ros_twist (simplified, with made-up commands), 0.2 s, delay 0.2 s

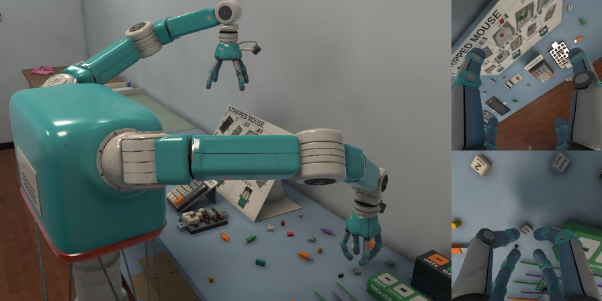R 546 -411 55, 0 -1 -100, -58 -82 1, 30, tips 0 -22 123, 21 0 123, 0 22 123, -21 0 124. L 513 127 406, 0 0 -100, 0 -100 0, 126, tips 0 73 123, 73 0 123, 0 -73 123, -73 0 123. Base. Camera -262 -961 702, 54 76 -37, 82 -57 1

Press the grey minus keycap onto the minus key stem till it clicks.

right_twist: {linear: {x: 0.000, y: 0.001, z: -0.052}, angular: {x: 0.00, y: 0.00, z: 0.00}}
right_gripper: {position: 0.030}
right_thumb: {thumb_x: 0.000, thumb_y: 0.000, thumb_z: 0.000}
right_index: {index_x: 0.000, index_y: 0.000, index_z: 0.000}
right_middle: {middle_x: 0.000, middle_y: 0.000, middle_z: 0.000}
right_ring: {ring_x: 0.000, ring_y: 0.000, ring_z: 0.000}
left_twist: {linear: {x: 0.000, y: 0.000, z: 0.000}, angular: {x: 0.00, y: 0.00, z: 0.00}}
left_gripper: {position: 0.126}
left_thumb: {thumb_x: 0.000, thumb_y: 0.000, thumb_z: 0.000}
left_index: {index_x: 0.000, index_y: 0.000, index_z: 0.000}
left_middle: {middle_x: 0.000, middle_y: 0.000, middle_z: 0.000}
left_ring: {ring_x: 0.000, ring_y: 0.000, ring_z: 0.000}
cmd_vel: {linear: {x: 0.000, y: 0.000}, angular: {z: 0.00}}
